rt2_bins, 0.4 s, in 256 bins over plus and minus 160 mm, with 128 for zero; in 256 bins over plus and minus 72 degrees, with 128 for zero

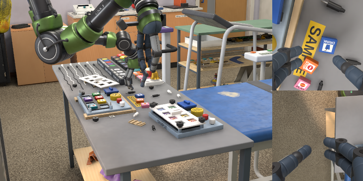R 378 -547 1151, 0 0 -100, -4 100 0, 20, tips 0 -19 145, 12 18 147, -12 18 147. L 569 179 870, -3 -1 -100, 96 27 -3, 50, tips 0 34 145, 12 -33 146, -12 -33 147. Base. Camera 48 -1457 1387, 29 91 -30, 95 -31 -3

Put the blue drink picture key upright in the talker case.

0 128 128 128 128 128 128 214 128 128 128 128 128 128 128 128 128 132 131 118 128 128 127 154 128 128 128 128 128 128 128 128 128 128 128 128
